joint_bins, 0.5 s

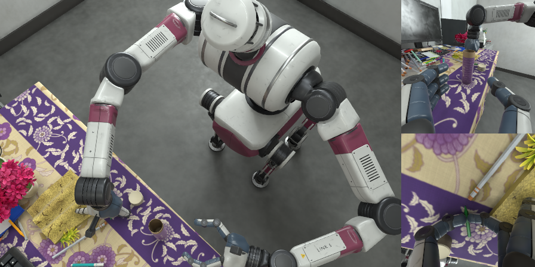R joints 140 -1 62 45 -65 -79 101, 812 -37 750, 3 -4 -100, 49 -87 5, 0, tips 0 -12 128, 23 99 132, 0 6 130, -23 101 131. L joints 71 66 142 104 151 37 -173, 708 214 835, 44 -90 -7, -90 -44 0, 75, tips 0 47 145, 23 -45 147, 0 -45 147, -23 -45 147. Torso joints 6. Camera 790 326 1757, -32 -31 -90, -68 73 -1

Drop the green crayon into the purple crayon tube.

134 128 129 127 132 123 127 0 128 128 128 128 119 133 128 128 128 128 121 133 128 128 128 128 128 128 128 152 128 128 128 128 128 128 128 128 128 128 128 128 128
